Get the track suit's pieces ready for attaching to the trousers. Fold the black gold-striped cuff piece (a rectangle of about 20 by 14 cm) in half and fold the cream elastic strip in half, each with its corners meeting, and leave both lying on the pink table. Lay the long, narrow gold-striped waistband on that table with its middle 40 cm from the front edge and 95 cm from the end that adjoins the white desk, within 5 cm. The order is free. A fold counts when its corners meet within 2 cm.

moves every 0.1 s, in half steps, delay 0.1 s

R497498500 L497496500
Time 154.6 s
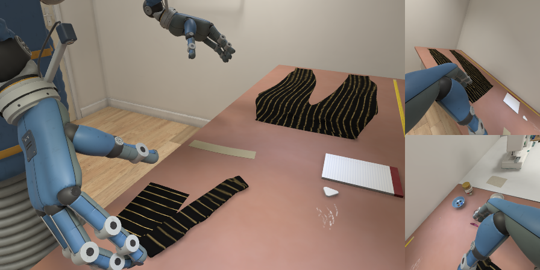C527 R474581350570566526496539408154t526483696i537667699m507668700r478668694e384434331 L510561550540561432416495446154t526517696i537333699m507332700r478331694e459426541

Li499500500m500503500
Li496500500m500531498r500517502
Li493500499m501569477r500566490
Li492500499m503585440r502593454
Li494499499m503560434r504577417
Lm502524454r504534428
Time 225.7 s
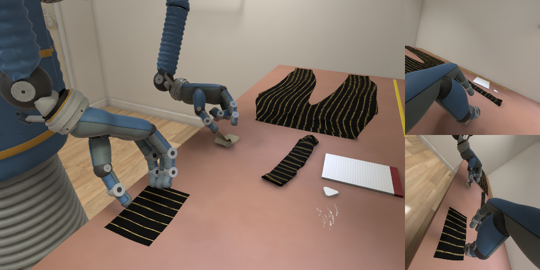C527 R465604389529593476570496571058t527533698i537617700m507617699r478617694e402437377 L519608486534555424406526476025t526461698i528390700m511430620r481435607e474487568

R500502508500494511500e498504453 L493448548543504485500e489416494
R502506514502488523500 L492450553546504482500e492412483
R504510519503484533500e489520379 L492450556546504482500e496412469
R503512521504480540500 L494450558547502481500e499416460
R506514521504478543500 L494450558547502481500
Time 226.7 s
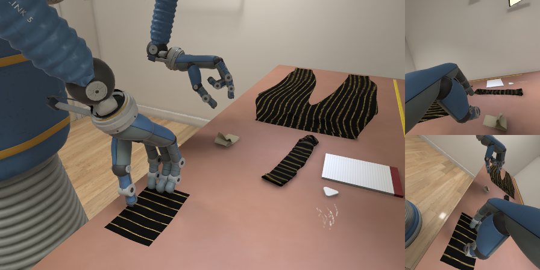C527 R465612397499599485550514585058t527533698i537617700m507617699r478617694e399455335 L518592509546580462414551503025t526461698i528390700m511430620r481435607e470455558

R499542501533486497500e450678375 L494472535530502488500
R499528501523492495500 L496482523
L498488513
R499506501
hold
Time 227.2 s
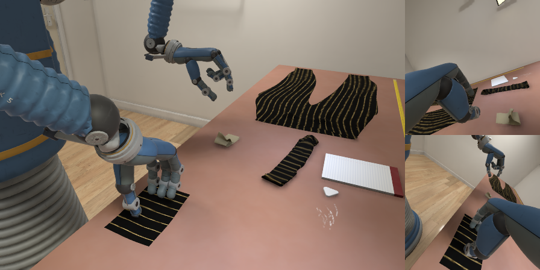C527 R465619398500600500543500590058t527533698i537617700m507617699r478617694e391483313 L518588515550583474417554512025t526461698i528390700m511430620r481435607e470448551

hold
hold
R499504501500500503500
R500510503500500506500
R500516503498500507500
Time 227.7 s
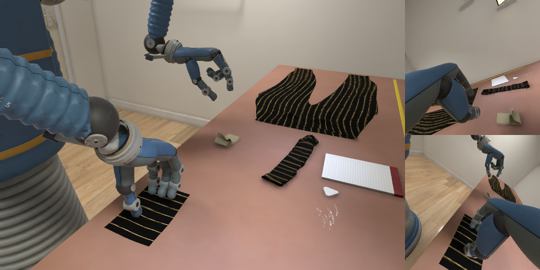C527 R465619398500600501543499590058t527533698i537617700m507617699r478617694e391484312 L518588515550583475417554512025t526461698i528390700m511430620r481435607e470448551

R500520503
R499518501
R499516501
R497512500
R496508498
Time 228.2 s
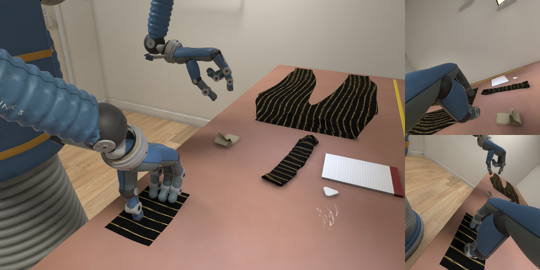C527 R466623399497600500543501590058t527532698i537616699m507616699r478617694e393487313 L518588515550583475417554512025t526461698i528390700m511430620r481435607e470448551

hold
Rm499501501
Rt500501499
hold
Rt500506500i500497501m500497501r500496500
Rt500504500i500496500m500496500r500495500
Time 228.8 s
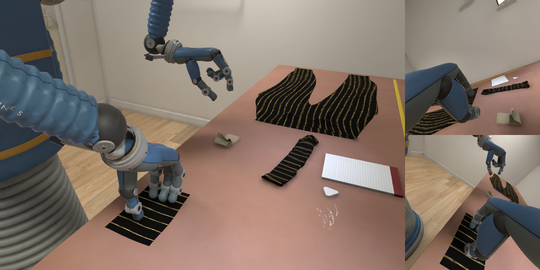C527 R466623399498600501543500590057t527533698i537616699m507616699r478617694e393488313 L518588515550583475417554512025t526461698i528390700m511430620r481435607e470448551

Rt500504500i500495500m500496500r500495500
Rt500504500i500494500m500495500r500495500
Rr500495500
Rt500504500i500495500m500496500r500495500
Rt500504500i500494500m500495500r500495500
